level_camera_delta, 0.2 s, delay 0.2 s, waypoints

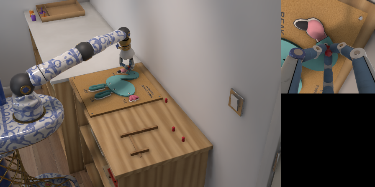R -88 1096 1904, 9 98 18, 98 -12 17, 9, tips 0 -12 146, 11 6 146, -12 7 146. Base. Camera 1151, -1 56 83, 100 2 0

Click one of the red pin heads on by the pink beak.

R500508501498500498491t499510495i488493493m514491492 B500500500
